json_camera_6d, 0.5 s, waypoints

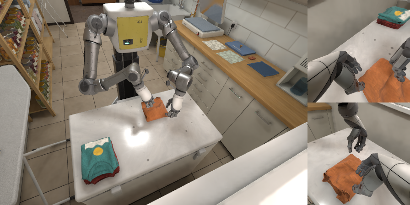R -38 -13 970, -2 34 94, 59 76 -27, 35, tips 14 25 134, 25 76 135, 6 76 136, -11 77 131. L 89 49 955, -37 36 86, -4 -93 37, 34, tips 15 -26 134, 25 -76 135, 7 -76 135, -11 -77 131. Base. Camera 829, 9 -66 -74
{"right": {"position": [-0.038, -0.013, 0.970], "rotation": [0.809, -0.547, 0.212, 0.587, 0.765, -0.266], "gripper": 0.035, "thumb": [0.014, 0.025, 0.134], "index": [0.025, 0.076, 0.135], "middle": [0.006, 0.076, 0.136], "ring": [-0.011, 0.077, 0.131]}, "left": {"position": [0.089, 0.049, 0.955], "rotation": [-0.928, -0.103, -0.357, -0.040, -0.928, 0.371], "gripper": 0.034, "thumb": [0.015, -0.026, 0.134], "index": [0.025, -0.076, 0.135], "middle": [0.007, -0.076, 0.135], "ring": [-0.011, -0.077, 0.131]}, "base": [0.000, 0.000, 0.000]}

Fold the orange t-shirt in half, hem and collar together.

{"right": {"position": [-0.013, 0.075, 0.927], "rotation": [0.897, -0.417, 0.144, 0.441, 0.858, -0.264], "gripper": 0.035, "thumb": [0.015, 0.025, 0.134], "index": [0.025, 0.076, 0.135], "middle": [0.006, 0.076, 0.136], "ring": [-0.011, 0.077, 0.131]}, "left": {"position": [0.089, 0.050, 0.957], "rotation": [-0.928, -0.103, -0.357, -0.039, -0.928, 0.370], "gripper": 0.034, "thumb": [0.015, -0.026, 0.134], "index": [0.025, -0.076, 0.135], "middle": [0.007, -0.076, 0.135], "ring": [-0.011, -0.077, 0.131]}, "base": [0.000, 0.000, 0.000]}
